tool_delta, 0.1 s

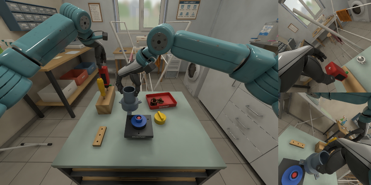R -41 230 333, 0 100 1, -90 0 43, 44, tips 15 17 124, 24 76 125, 7 77 125. L -201 178 525, -1 100 5, 6 5 -100, 64, tips 15 -7 125, 24 -87 126, 6 -86 126. Base. Head 0 35. Camera 1283, 0 57 82, 100 0 0

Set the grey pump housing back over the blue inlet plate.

R522460497501501500485t501522495i499489498m500488497 L500500499500500500501t500500500i500500500m500500500 B500500500
